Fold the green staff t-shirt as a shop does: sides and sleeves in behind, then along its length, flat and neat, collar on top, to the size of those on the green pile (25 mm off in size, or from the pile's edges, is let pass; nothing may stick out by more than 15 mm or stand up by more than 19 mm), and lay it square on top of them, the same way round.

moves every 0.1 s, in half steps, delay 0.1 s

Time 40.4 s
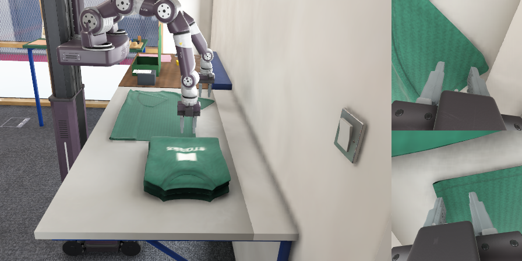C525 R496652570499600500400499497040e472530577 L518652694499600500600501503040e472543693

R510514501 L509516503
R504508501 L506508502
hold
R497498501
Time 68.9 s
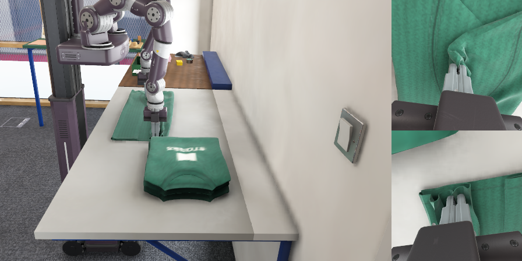C525 R460657569500600500400500497002e464530567 L436652692500600500600500503003e457528692

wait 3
R497502501
hold
R498500499
hold
R499500502
L498498499
hold
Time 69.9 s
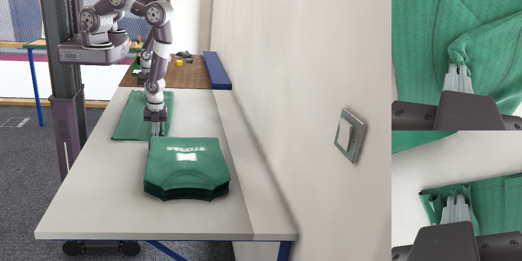C525 R460657569500600500400500496002e465530567 L436652692500600500600500503003e457528692

hold
hold
R498496499 L502492501
R498490499 L504484501
R499486502 L508478501
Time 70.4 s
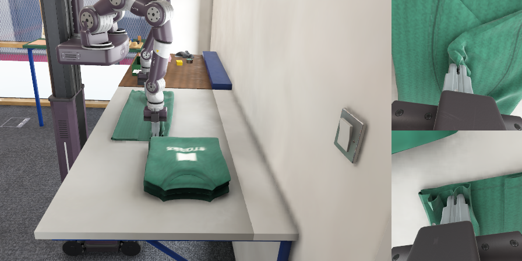C525 R460657569500600500400500497002e464529567 L437650691500600500600500503003e457526692

R499482502 L510472501
R499476502 L515466501
R504472501 L518462502
R506472500 L523458501
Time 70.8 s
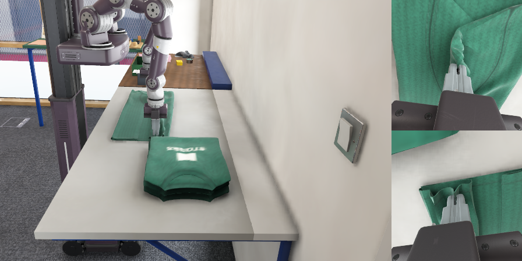C525 R461652569500600500400500496002e464525568 L440644692500600500600500503003e455518692

R508472501 L527456503
R508472501 L531458502
R510474501 L534462501
R513476500 L535464501
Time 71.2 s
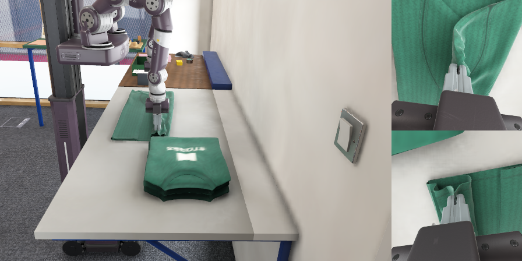C525 R463646569500600500400500496002e463519569 L448634692500600500600500503003e453508692

R513478500 L535466501
R515478501 L539470503
R516478501 L541472503
R520480503 L546472503
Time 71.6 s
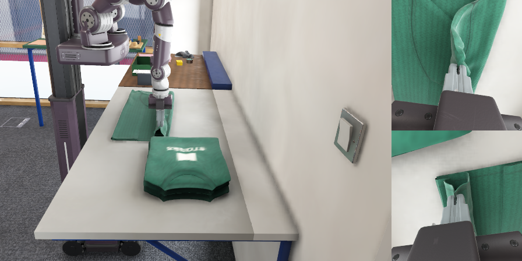C525 R466642569500600500400500497002e463515571 L455629692500600500600500503003e451502692

R525482502 L550472502
R529482501 L552474501
R532482500 L554476503
R534484501 L556480502
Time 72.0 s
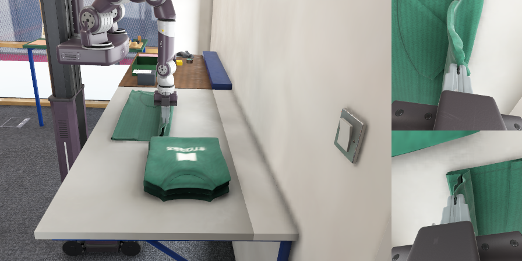C525 R473639569500600500400500497002e463512573 L466623693500600500600500503003e451498692

R531488502 L554484501
R531492502 L552490503
R532496500501500498500 L554494503
R531498502 L554498503
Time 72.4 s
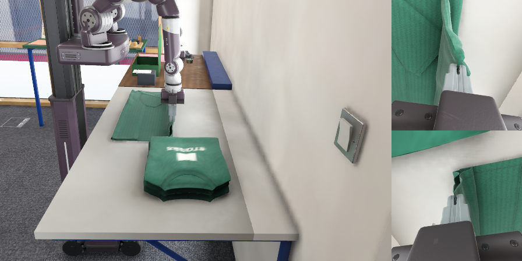C525 R480637570500600500400500497002e464512575 L478621693500600500600500503003e454498692

R531500502 L552502501
R531504502 L552506503
R532506500 L552508503
R530506499 L550512502
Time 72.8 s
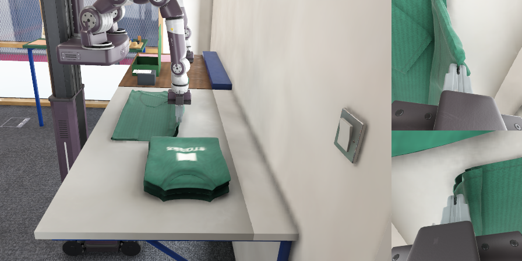C525 R487638570500600500400500497002e466514576 L490623693500600500600500503003e458503692

R527506501 L546514501
R525508502 L537514502
R518508502 L531512502
R515506501 L525510502
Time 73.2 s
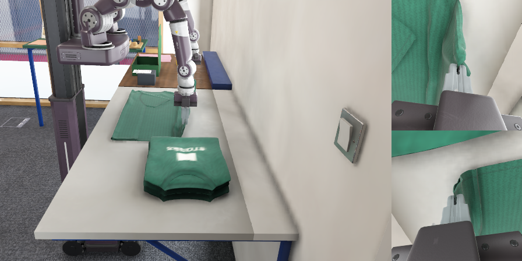C525 R492640570500600500400500496002e468517576 L499626694500600500600500503003e462509692

R510504501 L518506502
L508502501
R500498500 L502500501
hold
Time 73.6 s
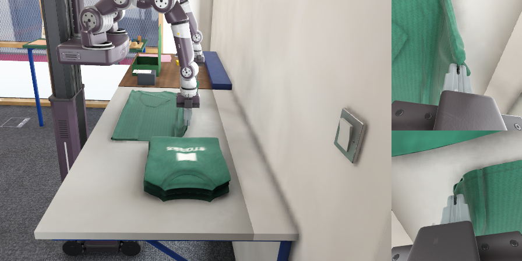C525 R494641570500600500400500496002e469518577 L501627694500600500600500503003e464511692

hold
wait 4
R494496500 L491496501
R489494501 L483492501
R485492501 L475490500
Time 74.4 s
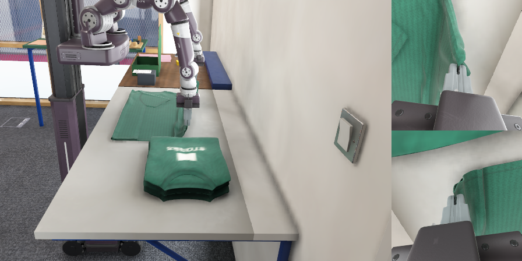C525 R493641570500600500400500496002e468518576 L501627694500600500600500503003e463510693

R481492500 L470488501
R477492499 L465488499
R475492500 L458488499
R472492501 L454488499
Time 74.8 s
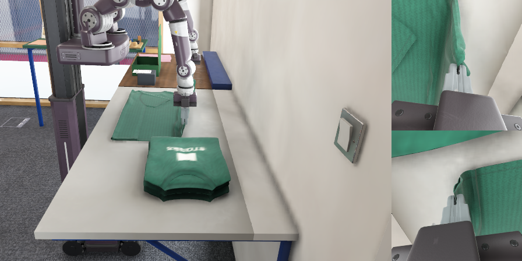C525 R490640570500600500400500496002e467515576 L494625693500600500600500503003e460505692

R470494501 L451490500
R470494501499500502500 L449492500
R471496499 L448494499
R471496499 L449498500
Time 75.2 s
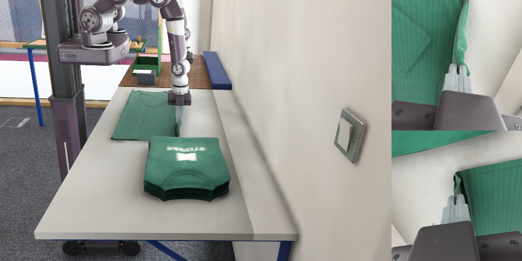C525 R484639570500600500400500496002e465513575 L484623693501600500600499503003e456501692

R471498499e486498497 L448500499e496496501
R472502501 L448504499
R472504501 L448506499
R473506499 L448510499
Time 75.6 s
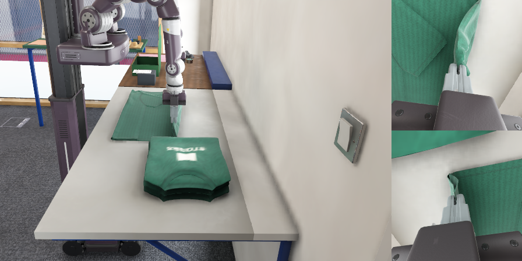C525 R478639569500600500400500496002e463513574 L473624693500600500600500503003e454499692

R473508499 L448514499
R475510500 L449518500
R475510500 L449520500499500502500
R475512498 L454520499
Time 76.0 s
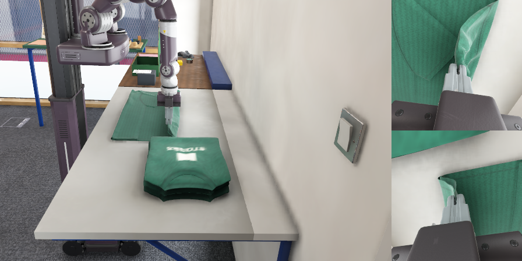C525 R473641569500600500400500496002e463514573 L463627692500600500600500503003e453501692

R477512499 L458522499
R478512501e505512491 L460524499
R480512502e505512491 L462526500
R483514501e505514491 L466528501
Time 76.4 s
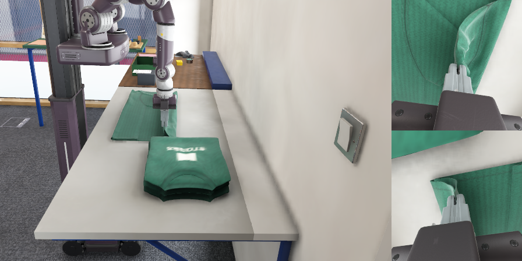C525 R469644569499600500400499496002e463517571 L455632692500600500600500503003e455505692

R483516501 L468532500
R485514499 L473530499
R485514499 L473532499
R487514500 L478530501
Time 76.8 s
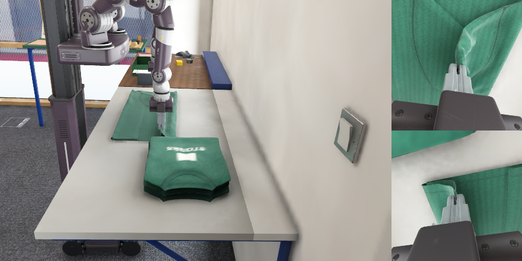C525 R466647569500600500400500496002e463520570 L449639692500600500600500503003e457513692

R489512501 L483528501
R491510501 L485524499
R493510502 L485520499
R494508500 L491516501
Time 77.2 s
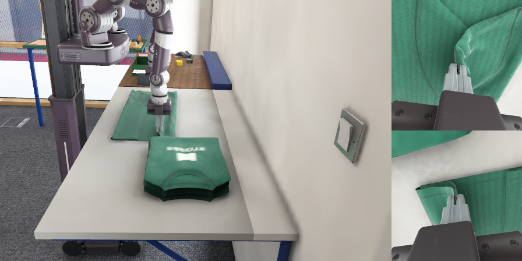C525 R464650569499600500400500496002e464523569 L445645692499600500600501503003e458519692

R496506501 L493512502
L494506500
hold
hold
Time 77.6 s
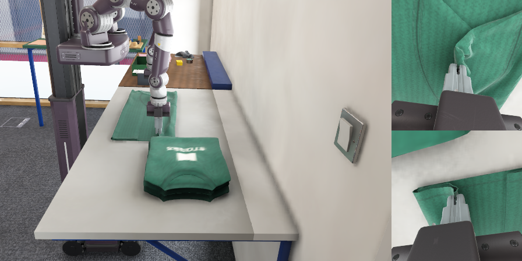C525 R463652569500600500400500496002e464524569 L444647692499600500600501503003e458521692

hold
R496500501 L497502503
R494502500 L493508502
R492504499 L491512501
R489506501 L489512501
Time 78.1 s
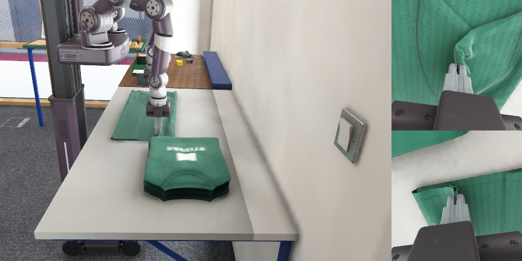C525 R463652569500600500400500496002e464525568 L444648692500600500600500503003e459523693

R489508501 L487512502
R489508501 L487512502
R489506501 L489514502
R489506501 L489514502
